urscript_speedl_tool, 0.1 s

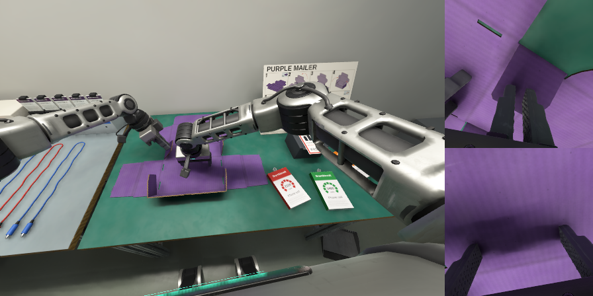R -102 505 343, -2 98 20, -100 0 -9, 89. L -228 461 403, 37 93 3, -39 12 91, 10. Base. Head -9 50. Camera 522, 0 76 65, 100 0 0

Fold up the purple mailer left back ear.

speedl(in_tool([0.000, 0.000, 0.000, 0.00, 0.00, 0.00]), a=5) # right
rq_move(46) # right
speedl(in_tool([0.022, 0.016, -0.090, -0.06, 0.52, 0.39]), a=5) # left
rq_move(157) # left
set_base([0.000, 0.000, 0.00])
set_head([0.00, 0.00])
